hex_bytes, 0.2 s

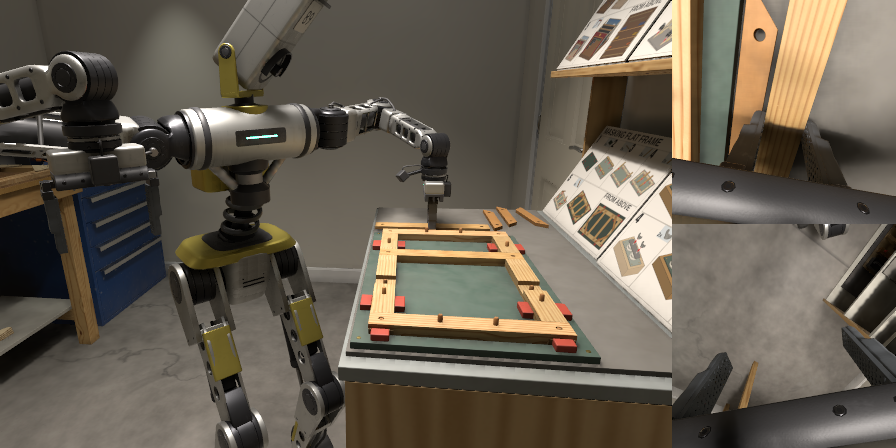R -319 188 598, 0 100 0, 80 0 60, 110. L 250 351 1157, 0 100 0, 15 0 99, 37. Base. Camera 1234, -1 29 96, 100 2 0

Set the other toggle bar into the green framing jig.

800800800800800800000800800800800800800FF5800800800
